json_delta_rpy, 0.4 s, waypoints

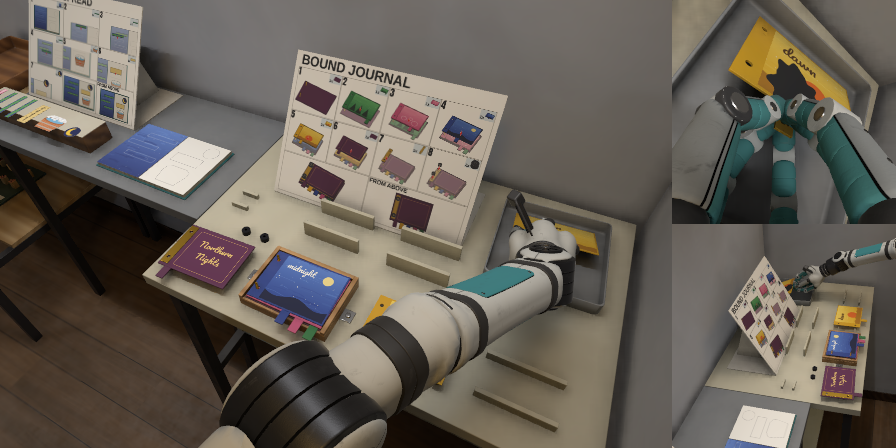R 970 109 59, 74 36 -56, 30 -93 -20, 5, tips 0 -9 145, 4 -1 145, 8 8 146, -6 8 145, -9 -3 145. Base. Camera 347 -121 703, 41 56 -72, 78 -62 -3

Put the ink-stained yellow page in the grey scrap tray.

{"arm": {"position": {"x": -4.1, "y": -1.5, "z": -10.1}, "rotation": {"roll": -3.9, "pitch": 7.8, "yaw": 0.1}, "grip": 0.22, "thumb": {"thumb_x": 2.0, "thumb_y": 31.8, "thumb_z": -28.7}, "index": {"index_x": -33.9, "index_y": 10.1, "index_z": -36.4}, "middle": {"middle_x": -25.3, "middle_y": -31.5, "middle_z": -36.3}, "ring": {"ring_x": 19.6, "ring_y": -29.0, "ring_z": -29.2}, "little": {"little_x": 32.5, "little_y": 4.1, "little_z": -26.4}}}
